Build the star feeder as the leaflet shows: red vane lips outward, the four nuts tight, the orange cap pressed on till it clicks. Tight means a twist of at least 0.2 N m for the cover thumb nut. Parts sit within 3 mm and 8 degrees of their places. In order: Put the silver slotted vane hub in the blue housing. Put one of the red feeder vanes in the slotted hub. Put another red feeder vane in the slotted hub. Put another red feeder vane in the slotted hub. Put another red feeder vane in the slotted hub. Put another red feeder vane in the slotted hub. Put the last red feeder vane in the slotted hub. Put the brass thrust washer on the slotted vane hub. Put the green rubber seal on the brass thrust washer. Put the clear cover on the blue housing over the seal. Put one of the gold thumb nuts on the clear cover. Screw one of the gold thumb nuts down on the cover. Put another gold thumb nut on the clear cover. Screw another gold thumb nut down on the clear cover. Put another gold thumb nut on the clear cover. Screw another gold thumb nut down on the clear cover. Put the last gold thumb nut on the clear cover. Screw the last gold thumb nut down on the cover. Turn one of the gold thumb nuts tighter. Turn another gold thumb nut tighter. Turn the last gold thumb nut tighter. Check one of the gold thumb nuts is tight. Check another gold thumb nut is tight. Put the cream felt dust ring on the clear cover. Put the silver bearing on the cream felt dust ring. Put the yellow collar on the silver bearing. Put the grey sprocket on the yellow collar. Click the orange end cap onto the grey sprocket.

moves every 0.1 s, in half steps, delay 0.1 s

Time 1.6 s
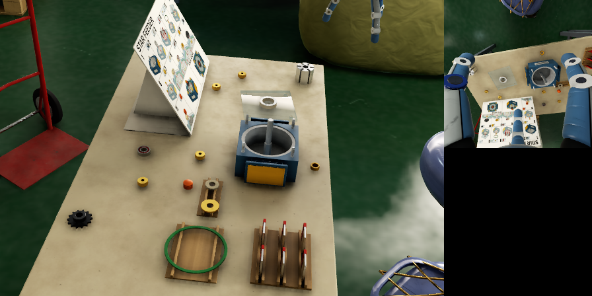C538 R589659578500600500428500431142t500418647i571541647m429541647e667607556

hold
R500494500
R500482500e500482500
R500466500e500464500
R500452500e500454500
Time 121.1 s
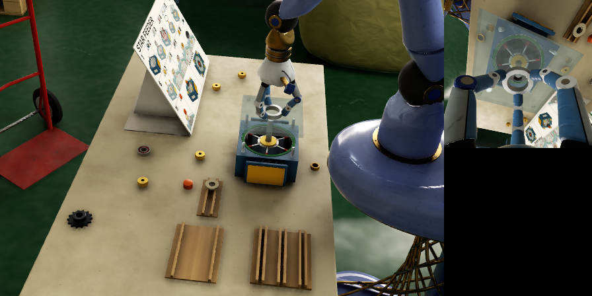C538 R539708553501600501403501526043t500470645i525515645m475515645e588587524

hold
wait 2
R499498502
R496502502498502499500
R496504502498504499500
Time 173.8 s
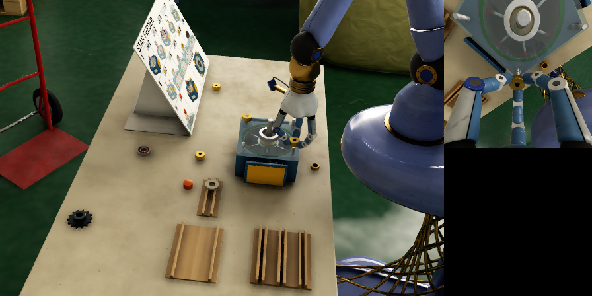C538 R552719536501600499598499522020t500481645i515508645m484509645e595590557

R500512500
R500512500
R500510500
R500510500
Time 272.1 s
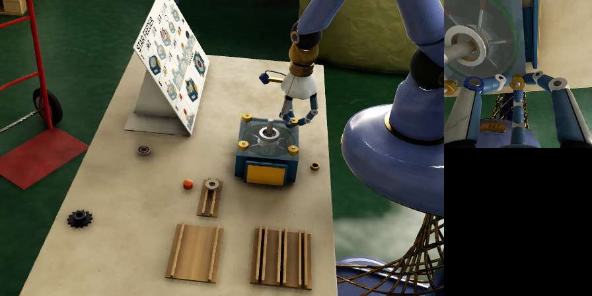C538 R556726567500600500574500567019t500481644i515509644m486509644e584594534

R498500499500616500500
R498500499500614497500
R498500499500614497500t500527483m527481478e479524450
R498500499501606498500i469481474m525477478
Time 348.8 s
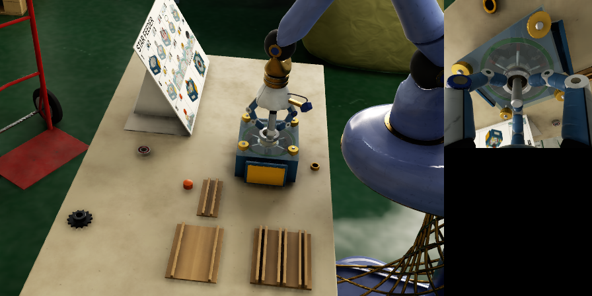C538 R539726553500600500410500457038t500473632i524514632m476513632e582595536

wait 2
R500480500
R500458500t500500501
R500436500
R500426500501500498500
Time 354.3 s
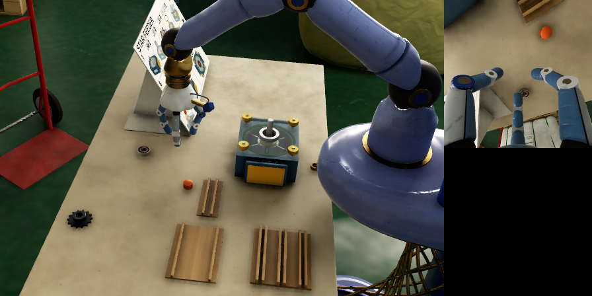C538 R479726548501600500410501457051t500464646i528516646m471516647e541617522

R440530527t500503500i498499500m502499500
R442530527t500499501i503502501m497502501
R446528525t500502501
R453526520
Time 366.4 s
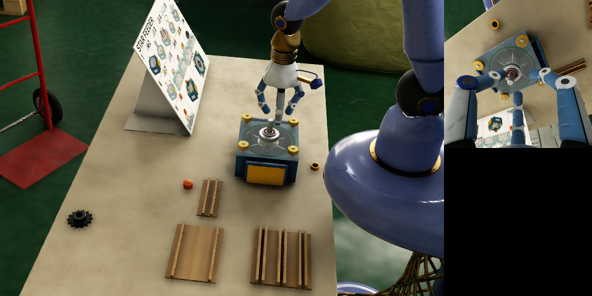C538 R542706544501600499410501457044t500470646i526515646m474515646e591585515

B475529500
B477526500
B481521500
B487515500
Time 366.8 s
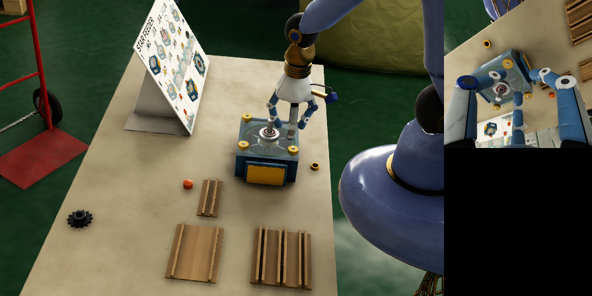C538 R549706530501600500410501457044t500470646i526515646m474515646e597585500

hold
hold
hold
hold
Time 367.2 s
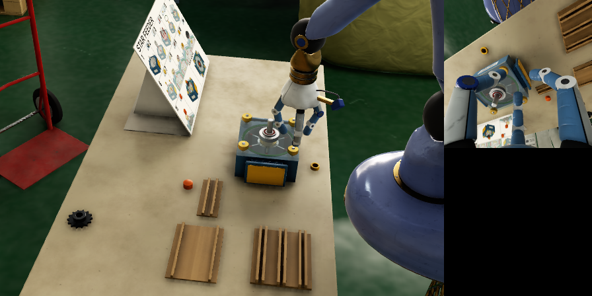C538 R551706525501600500410501457044t500470646i526515646m474515646e599585496

hold
hold
R511506512t500502500i499499500m501499500
R526516525500502500500i498499500m502499500
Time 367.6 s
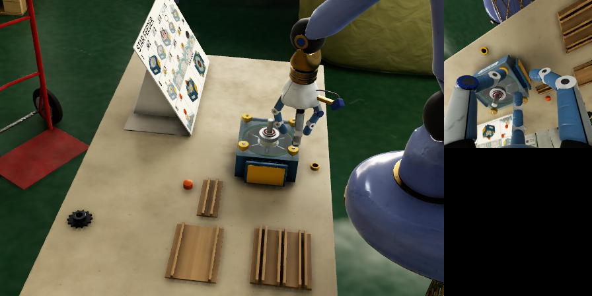C538 R551706525501600499410501457044t500470646i526515646m474515646e599585496

R544538541500514500500t500505498i493496498m507496498
R555558553500530500500t500501500i499500500m501500500
R563572565502552501500t500504499i496498499m505497499
R565580572502564501500t500499501i502501501m498501501
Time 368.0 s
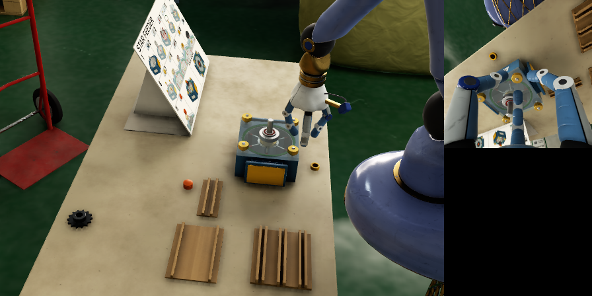C538 R559714533501600499406501467035t500474645i522513645m478513645e595587499

R555590561503558500500t500502500i497498500m503498500
R536594544503540500500t500498501i502501501m498501501
R517582523502520501500
R508560509
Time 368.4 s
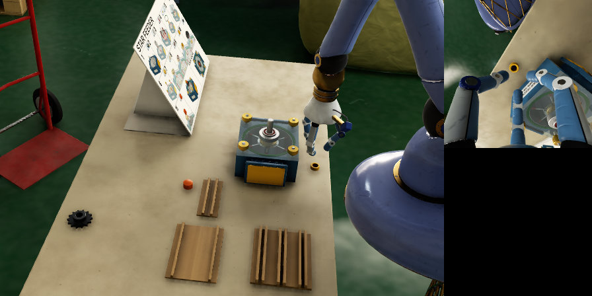C538 R570734546501600500400501507035t500474646i522512646m479512646e581598518

R502530501
hold
hold
hold
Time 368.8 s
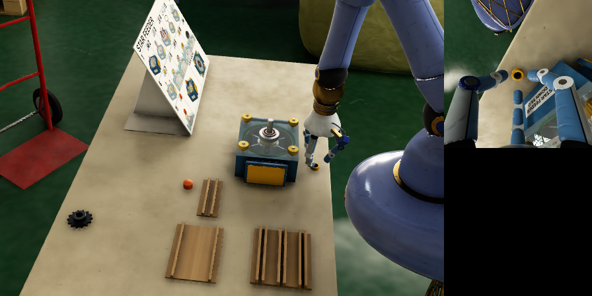C538 R571740546501600500400501508037t500473647i523513646m477513646e580600522

R500500500
R500504500
R501508498
R501512498
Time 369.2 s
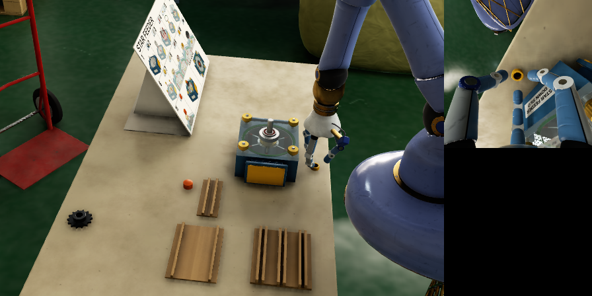C538 R571741546500600500400500507037t500473647i523513646m477513646e580600523

R500512500
R500512500
R500510500
R500510500
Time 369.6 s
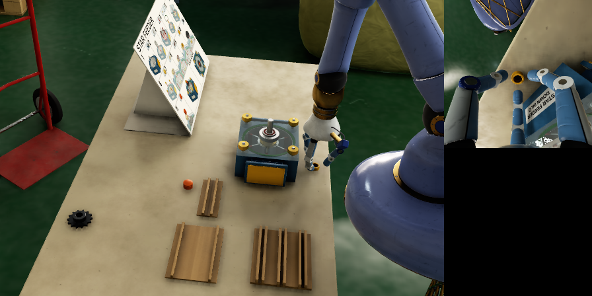C538 R571744546500600500400500508037t500473647i523513646m477513646e579602526

R500510500
R500512500
R500512500
R500512500
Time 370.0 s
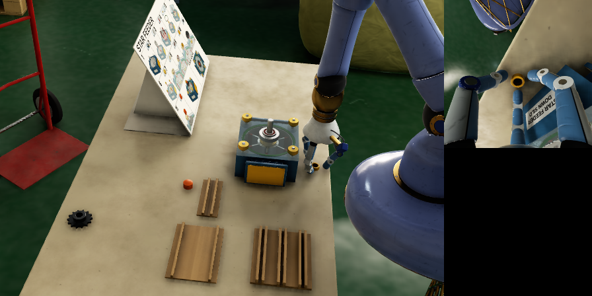C538 R571746546500600500400500508037t500473647i523513646m477513646e578604528

R500500500
hold
Rm499501500
hold
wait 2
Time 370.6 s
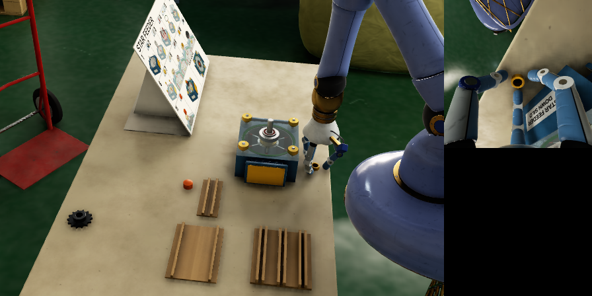C538 R571746546500600500400500508038t500473647i523514646m477514646e578604528

R501498498
Rt500503500i498499500m502499500
Rt500508500i493496500m507496500
Rt500512500i490494500m510494500
Rt500502499i498499499m502499499
Rt500506498i492496497m507496497
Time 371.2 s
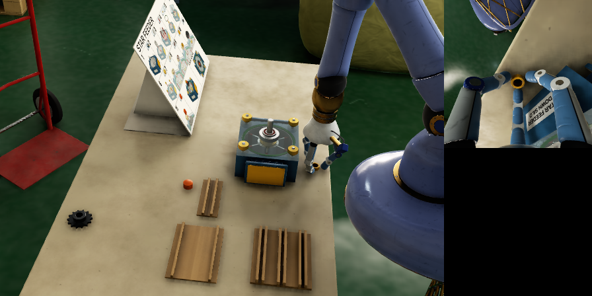C538 R571746546500600500400500507025t500480647i518510647m482511647e579604528

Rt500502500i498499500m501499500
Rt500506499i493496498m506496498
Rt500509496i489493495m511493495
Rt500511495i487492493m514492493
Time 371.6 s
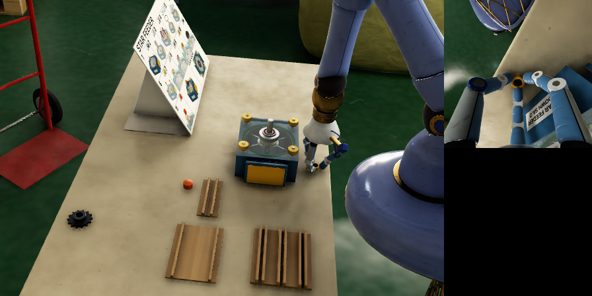C538 R571746546500600500400500508020t500483647i515509646m484509646e579604528

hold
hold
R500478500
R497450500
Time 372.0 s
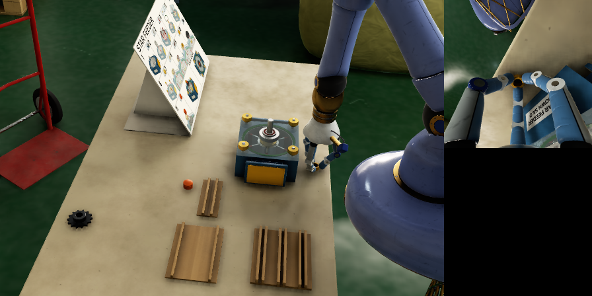C538 R571745546500600500400500508017t500484646i514508646m485509646e579604528

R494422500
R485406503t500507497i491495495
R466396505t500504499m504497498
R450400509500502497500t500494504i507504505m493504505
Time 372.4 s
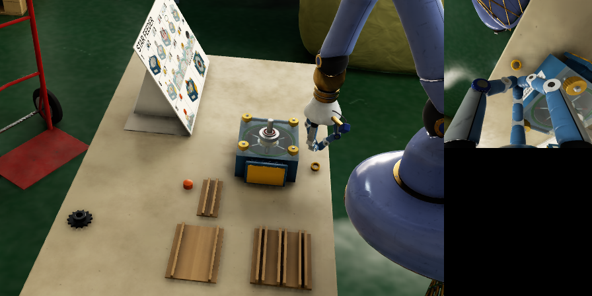C538 R569728547500600500400500507000t500491643i506503642m494503641e584595514

R461438508t500496502i503502503m496502503
R482478506t500494503i506504504m494504504
Rm497502502
Rt500498501
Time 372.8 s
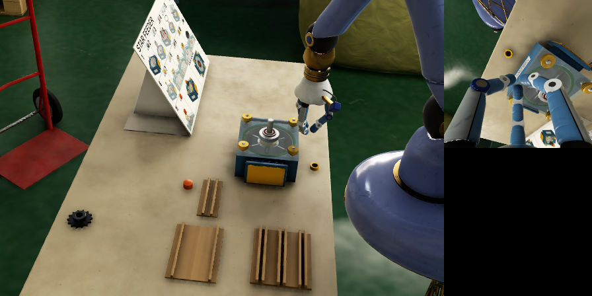C538 R562718548501600500400501508011t500486646i511506646m488507646e588590505

Rt500498500m498501501
R504506501t500493500i506504500m494504500
R510514501t500488500i510506500m490506500
R523532498
R535550496
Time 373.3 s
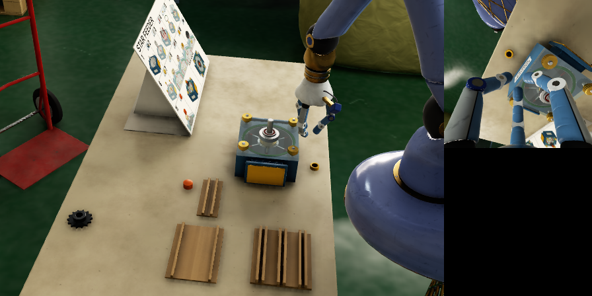C538 R563719548501600500400501508025t500478647i517510646m483510646e587591506

R535566493
R528576492
R515570495
R508554497
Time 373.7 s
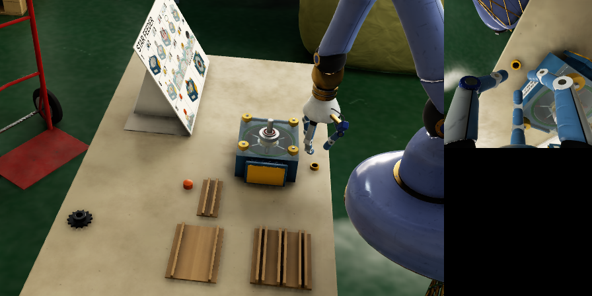C538 R570732547501600500400501508037t500473647i523513647m477513647e582595515

R504530498
R501512498
R500502500
hold
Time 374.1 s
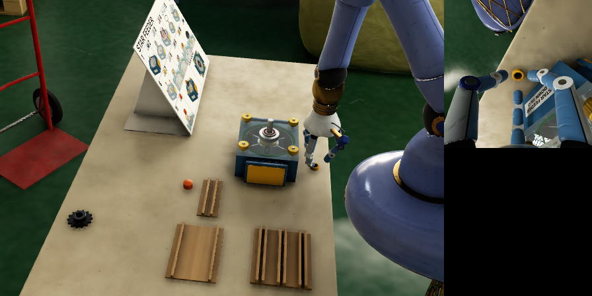C538 R571740546501600500400501508037t500473647i523513647m477513647e579600522

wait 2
R500500500
R500506500
R502510501
R502510501502500501500
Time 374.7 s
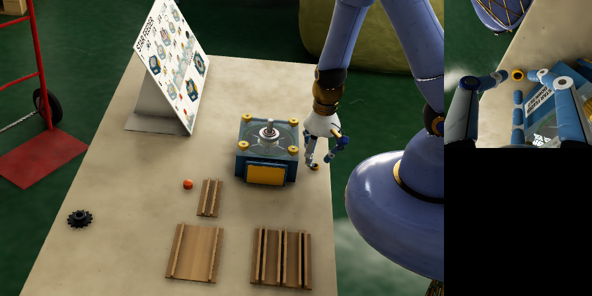C538 R571740546501600500400501508037t500473647i523513647m477513647e579600522

R502510501
R500512500
R500512500
R500512500
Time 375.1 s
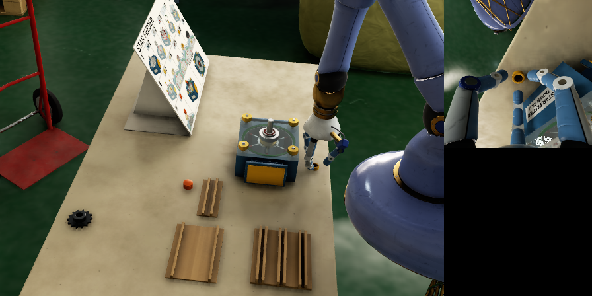C538 R571743547500600501400500508037t500473647i523513647m477513647e579602525

R500510500
R500510500
R500512500
R500512500
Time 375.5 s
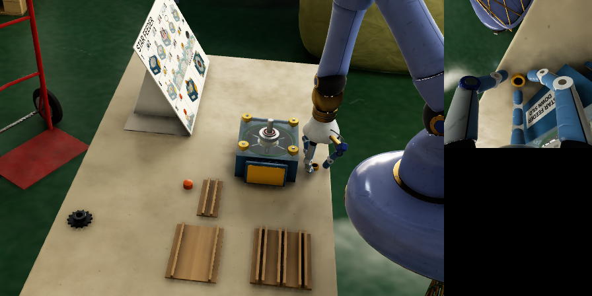C538 R571746546501600501400500508037t500473647i523513647m477513647e578604528

R500500500
Rm499500500
hold
hold
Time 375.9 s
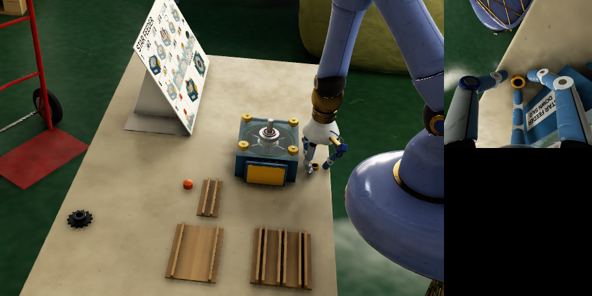C538 R571746546500600501400500508038t500473647i523513646m477513646e578604528

Ri501500500
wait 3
R500498500t500501500
Rt500507500i495497500m505497500
Rt500512500i490495500m510495500
Rt500508500i490495500m510495500
Rt500504498i495497498m505497498
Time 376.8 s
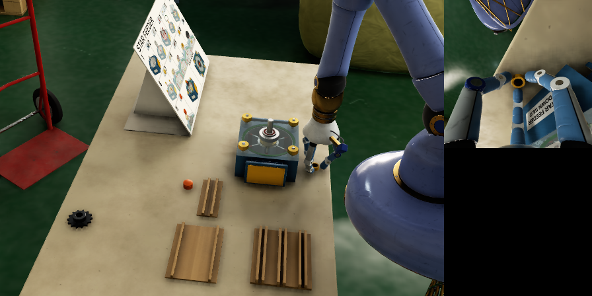C538 R571746546500600501400500508023t500482647i518510647m482510647e578604528

Rt500507496i491494495m509494495
Rt500511495i487493493m513493493
hold
hold
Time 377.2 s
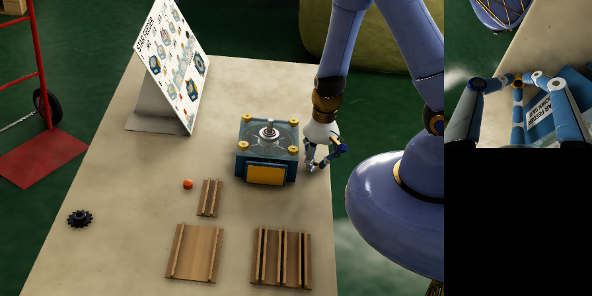C538 R571746546500600501400500508018t500484645i515508645m485509646e578604528

hold
R500476500t500508496
R499450502
R494422500
R487406502
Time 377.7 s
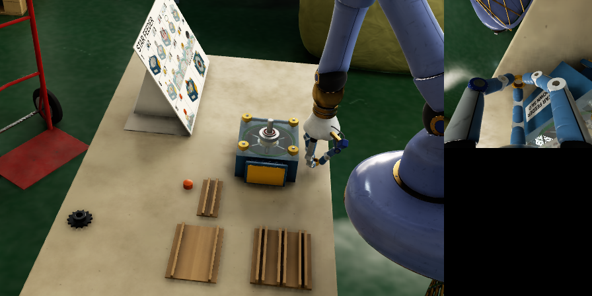C538 R571741547500600501400500508017t500485645i515508645m485509646e580600523

R469394505498500499500
R450394509
R426410515
R406428519
